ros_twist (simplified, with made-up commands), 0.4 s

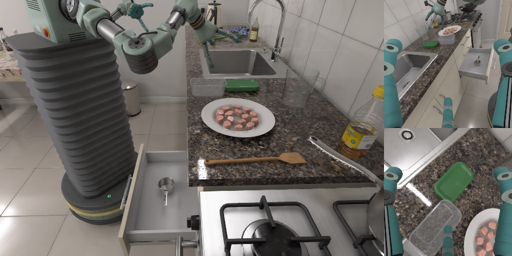R 430 -573 1095, 64 -24 -73, -43 -90 -9, 142, tips 0 -82 147, 71 41 147, -71 41 147. L 478 32 1153, -26 -95 -16, -95 21 24, 142, tips 0 82 147, 71 -41 147, -71 -41 147. Camera -366 -1159 1377, 59 56 -58, 69 -73 0

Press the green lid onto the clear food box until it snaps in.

right_twist: {linear: {x: 0.035, y: -0.068, z: -0.067}, angular: {x: 0.08, y: 0.33, z: -0.48}}
right_gripper: {position: 0.142}
right_thumb: {thumb_x: 0.000, thumb_y: 0.000, thumb_z: 0.000}
right_index: {index_x: 0.000, index_y: 0.000, index_z: 0.000}
right_middle: {middle_x: 0.000, middle_y: 0.000, middle_z: 0.000}
left_twist: {linear: {x: 0.000, y: 0.000, z: 0.000}, angular: {x: 0.00, y: 0.00, z: 0.00}}
left_gripper: {position: 0.142}
left_thumb: {thumb_x: 0.000, thumb_y: 0.000, thumb_z: 0.000}
left_index: {index_x: 0.000, index_y: 0.000, index_z: 0.000}
left_middle: {middle_x: 0.000, middle_y: 0.000, middle_z: 0.000}
